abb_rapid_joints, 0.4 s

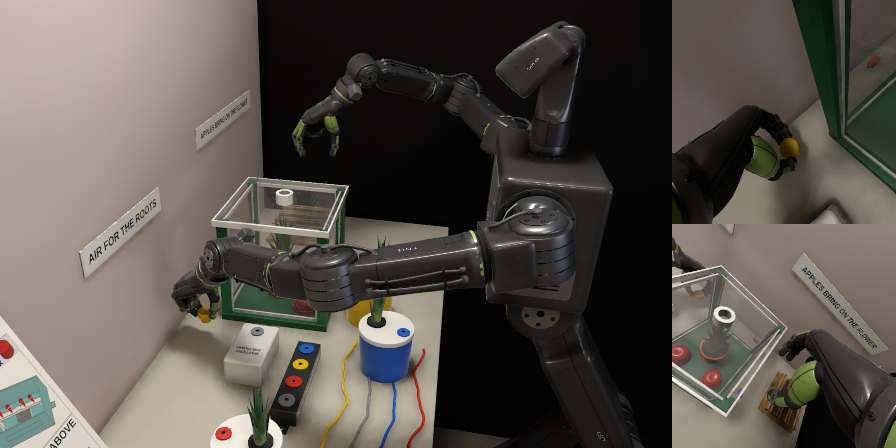R joints 107 68 -87 105 83 -73 30, 508 -311 337, 1 1 -100, 99 17 1, 57, tips 15 11 125, 24 82 125, 6 83 125, -10 40 66, -21 39 60. L joints 78 12 -96 48 -102 39 -150, 679 41 75, -5 -16 -99, -97 25 1, 26, tips 15 -24 124, 24 -66 125, 6 -64 125, -10 -41 57, -21 -40 52. Torso joints 470. Base. Camera 194 1058 835, 17 -88 -44, -98 -20 2
T_ROB_R: MoveAbsJ [107.0,67.8,-87.4,105.4,83.0,-73.0,30.1], vmax, fine, tool0;
T_ROB_R: g_MoveTo 56.8;
T_ROB_R: Set_thumb [14.6,10.7,124.7];
T_ROB_R: Set_index [24.0,82.4,125.5];
T_ROB_R: Set_middle [6.4,82.5,125.4];
T_ROB_R: Set_ring [-10.0,40.3,66.2];
T_ROB_R: Set_little [-21.1,38.8,59.7];
T_ROB_L: MoveAbsJ [77.9,12.3,-95.7,47.6,-102.0,38.7,-149.9], vmax, fine, tool0;
T_ROB_L: g_MoveTo 25.6;
T_ROB_L: Set_thumb [14.6,-24.4,124.4];
T_ROB_L: Set_index [24.2,-65.8,125.1];
T_ROB_L: Set_middle [6.4,-64.2,124.9];
T_ROB_L: Set_ring [-9.6,-40.8,57.2];
T_ROB_L: Set_little [-21.2,-39.9,52.1];
Set_torso [470.0];
Set_base [0.0,0.0,0.0];

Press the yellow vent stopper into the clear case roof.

T_ROB_R: MoveAbsJ [107.0,67.8,-87.4,105.4,83.0,-72.9,30.1], vmax, fine, tool0;
T_ROB_R: Set_thumb [14.7,10.6,124.8];
T_ROB_R: Set_index [24.0,83.2,125.4];
T_ROB_R: Set_middle [6.4,82.3,125.4];
T_ROB_R: Set_ring [-10.1,40.2,65.7];
T_ROB_R: Set_little [-20.8,38.7,59.7];
T_ROB_L: MoveAbsJ [86.3,19.6,-93.2,62.0,-98.5,47.3,-151.4], vmax, fine, tool0;
T_ROB_L: g_MoveTo 10.5;
T_ROB_L: Set_thumb [17.6,-43.4,119.4];
T_ROB_L: Set_index [22.2,-55.8,122.1];
T_ROB_L: Set_middle [5.4,-57.2,121.9];
T_ROB_L: Set_ring [-10.2,-43.3,55.8];
T_ROB_L: Set_little [-21.2,-40.9,51.3];
Set_base [0.1,0.0,0.0];
